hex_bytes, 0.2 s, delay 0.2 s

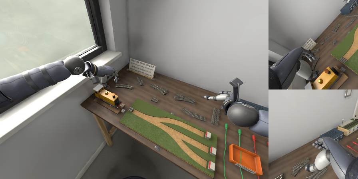R 402 422 367, -20 64 74, 97 0 26, 75, tips 15 2 124, 21 92 125, 4 92 125, -12 93 122, -28 94 107. L -122 415 450, 11 98 14, -72 18 -67, 40, tips 15 -19 124, 24 -73 126, 6 -75 125, -10 -40 66, -21 -39 60. Base. Camera 613, 0 72 70, 100 0 0

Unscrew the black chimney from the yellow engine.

80080080080080080035D80080080080080080080080080080080080080080080081A8168447DC850AE5BBE80E7797E77F384F7E680084C7E68017F47E37FC7EF7DE800800800
